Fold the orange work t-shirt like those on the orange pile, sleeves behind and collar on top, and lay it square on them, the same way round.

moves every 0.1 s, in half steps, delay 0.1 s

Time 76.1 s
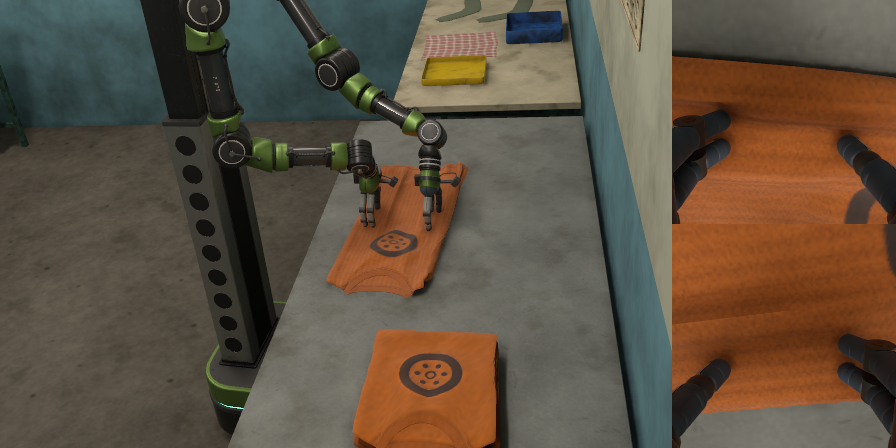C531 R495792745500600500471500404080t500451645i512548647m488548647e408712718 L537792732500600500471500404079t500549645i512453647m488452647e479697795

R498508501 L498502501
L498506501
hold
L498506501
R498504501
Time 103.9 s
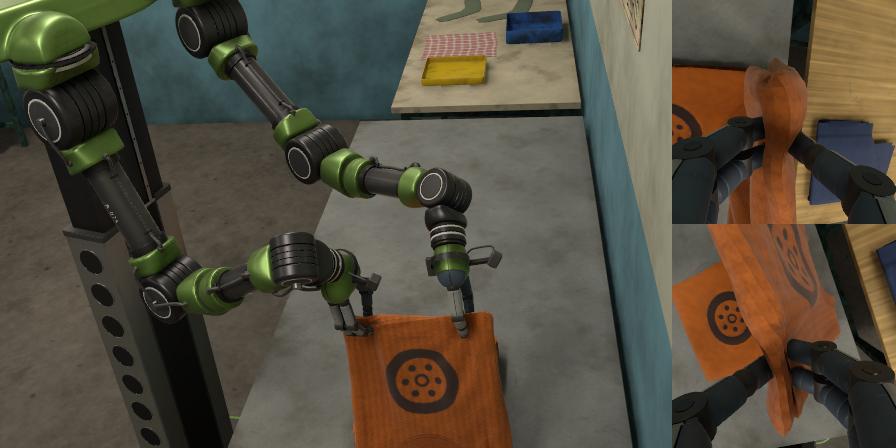C531 R489719528527596506456517412006t500486644i512509646m488510646e401706552 L532719520510596472481474405003t500508645i512489646m488489646e471677616

R513548560497492508500 L513548560
R513548560495492508500 L512548558
R512548558495492508500 L509548557501502502500
R509548557495492508500 L509548557
R508548555497492508500 L508550555
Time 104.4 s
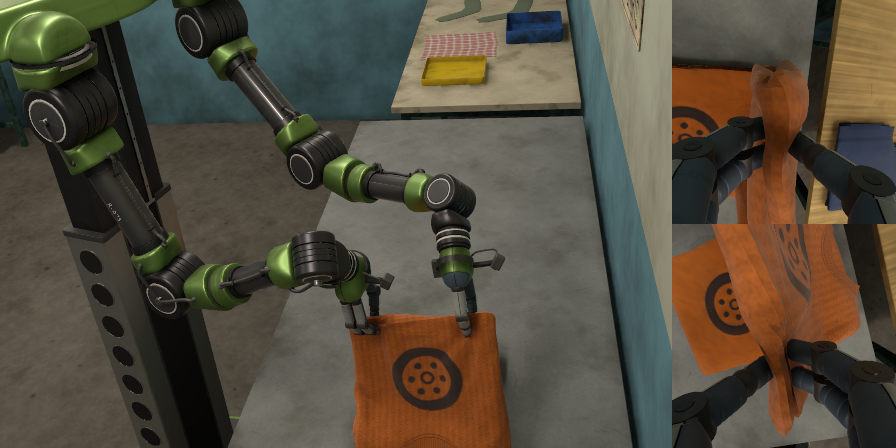C531 R492728540520598504461512409006t500487644i512509646m488510646e401706556 L535728531509596472481474405003t500508645i512489646m488489646e470683623

R508550555497492508500 L509550557501500502500
R508550555494492507500 L508550555
R509550557494492507500 L508550555501500502500
R509550557494492507500 L508550555501500502500
R509550557494492507500 L508550555
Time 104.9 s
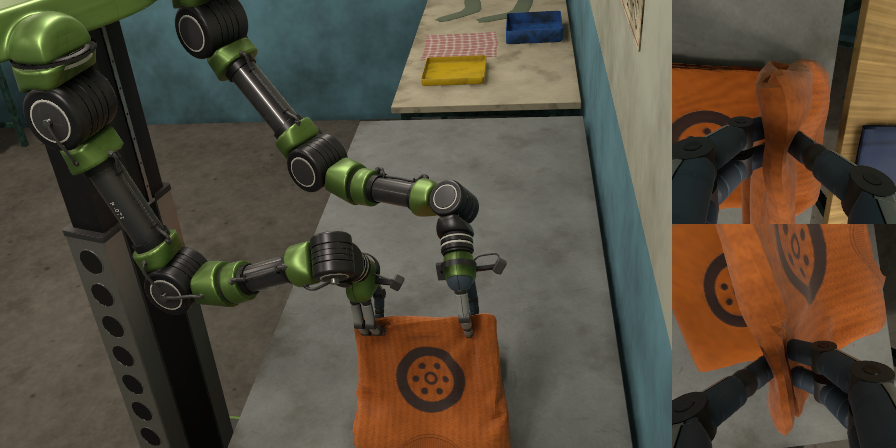C531 R494738550515599502465507407006t500487644i512509646m488510647e401707560 L537738542507596472481474405003t500508645i512489646m488489646e469687629

R508550555494490507500 L508550555501500502500
R508550555494490507500 L508550555
R508550555494492507500 L508550555499500503500
R510548554494492507500 L508550555
R508550555495492508500 L508550553499500503500
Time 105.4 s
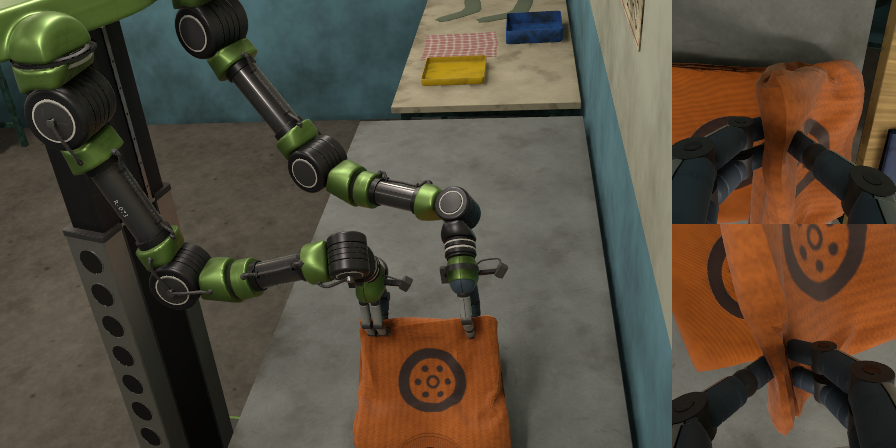C531 R496748561510600499470502405006t500487644i512509646m488511647e402707564 L539748552506596473481474405003t500508645i512489646m488489646e469690635

R508550555494492507500 L508550555
R508550555494494507500 L508550553501502502500
R508550555493496505500 L508550555499502503500
R508550555493496505500 L508550555
R508550555493496505500 L508550555
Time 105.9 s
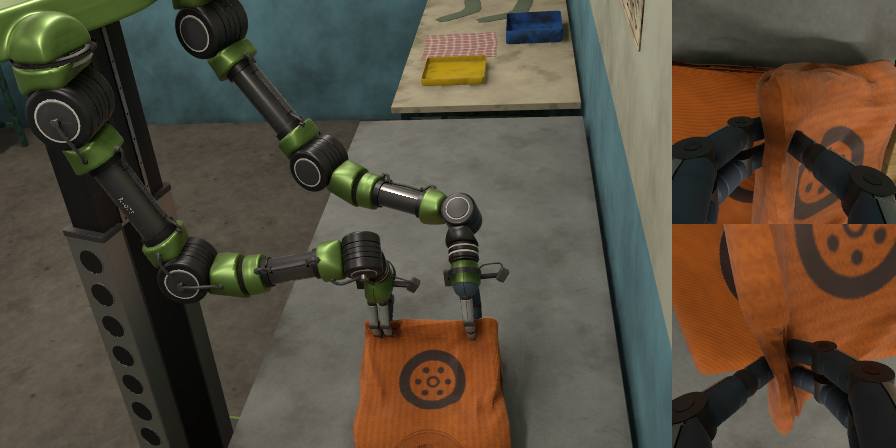C531 R498758571505600495474496403006t500487644i512509646m488511647e406706567 L541758563504596472481474406003t500508645i512489646m488489646e470692639

R508550555491496506500 L508550555499500503500
R508550555491496506500 L508550555
R508550555491496506500 L508550555499500503500
R510550554493496505500 L508550555499500503500
R508550555493496505500 L508550553
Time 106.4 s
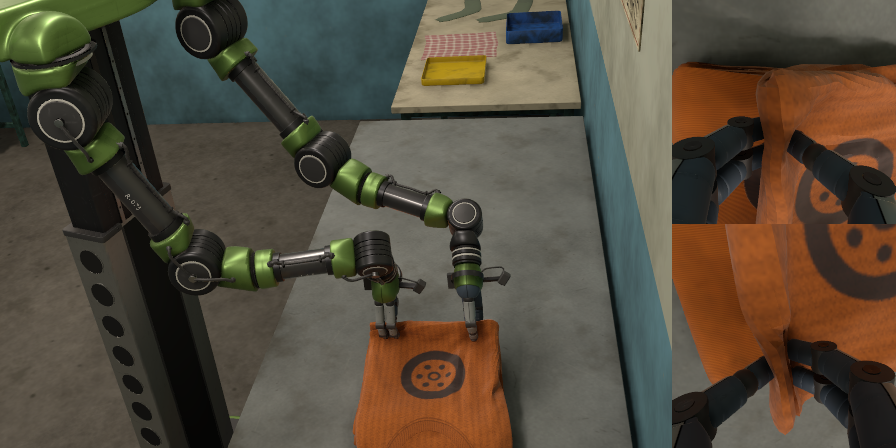C531 R500768582501599489477490403006t500487644i512509646m488511647e410703571 L543768573503596471481472406003t500508645i512489646m488489646e472692643

R509544550493496505500 L509546550499500503500
R505542545493496505500 L507542545
R506534538 L506534538498500501500
R502530533494498502500 L502530532
R504522526496498501500 L501522525
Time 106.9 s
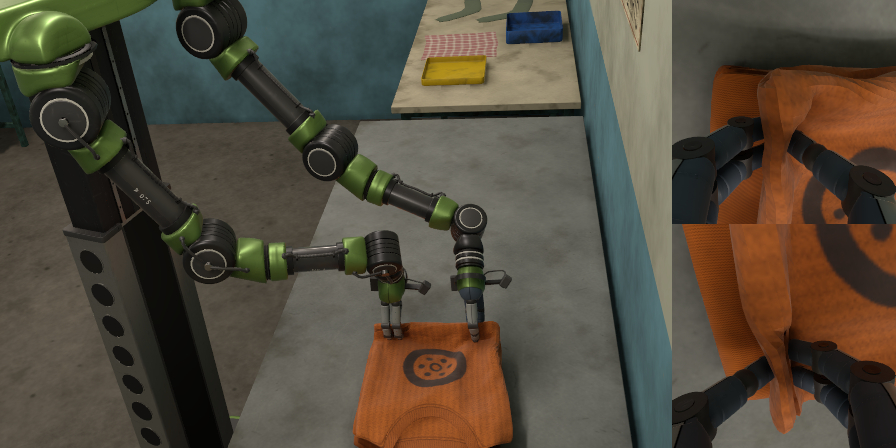C531 R502776591497599485479485403006t500487644i512510646m488511647e416700575 L545776582501596470481471406003t500508645i512489646m488488646e477689645

R502520521 L501518519
L501514513
hold
R498512505 L498510507501500502500
L498508505
